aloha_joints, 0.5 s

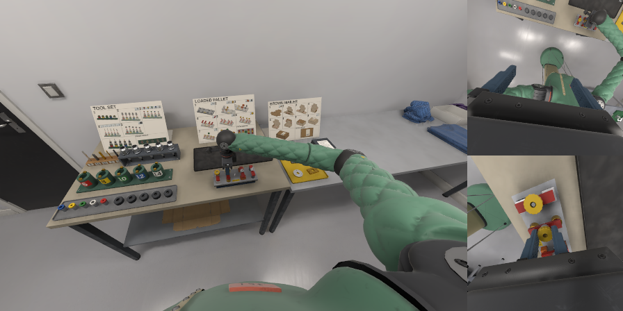R joints 56 36 -74 111 -117 95 166, 666 -73 95, 0 0 -100, 99 -11 0, 26. L joints 161 53 -105 112 -34 113 -116, 419 263 870, 0 0 -100, 0 -100 0, 110. Torso joints 829. Base. Head -10 45. Camera 142 -12 740, 69 -12 -71, -17 -98 0
[2.810, 0.933, -1.840, 1.948, -0.602, 1.968, -2.019, 1.00, 0.983, 0.630, -1.291, 1.939, -2.040, 1.649, 2.901, 0.24, 0.829, 0.000, 0.000, 0.000, -0.175, 0.784]

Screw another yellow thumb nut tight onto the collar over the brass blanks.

[2.810, 0.933, -1.840, 1.948, -0.602, 1.968, -2.019, 1.00, 1.025, 0.638, -1.342, 1.938, -2.016, 1.620, 2.510, 0.36, 0.829, 0.000, 0.000, 0.000, -0.175, 0.784]
